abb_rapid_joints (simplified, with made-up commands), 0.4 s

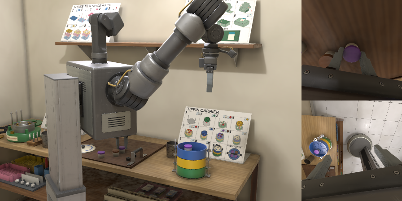R joints 151 34 -121 118 -74 46 -154, 413 -263 515, 0 0 -100, -64 -77 0, 110. L joints 83 70 -126 106 -49 -13 -150, 360 498 43, 0 0 -100, 100 -2 0, 41. Torso joints 813. Camera -431 -1314 715, 47 86 -19, 88 -48 0
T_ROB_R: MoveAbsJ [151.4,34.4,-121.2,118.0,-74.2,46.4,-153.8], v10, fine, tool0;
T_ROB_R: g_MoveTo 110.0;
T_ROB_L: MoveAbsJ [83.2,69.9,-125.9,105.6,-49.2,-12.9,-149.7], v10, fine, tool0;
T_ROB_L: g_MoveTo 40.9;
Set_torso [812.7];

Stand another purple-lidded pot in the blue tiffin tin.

T_ROB_R: MoveAbsJ [151.4,34.5,-121.2,118.0,-74.2,46.3,-153.8], v10, fine, tool0;
T_ROB_L: MoveAbsJ [88.5,71.8,-123.9,110.2,-56.5,-12.2,-146.5], v100, fine, tool0;
T_ROB_L: g_MoveTo 31.2;
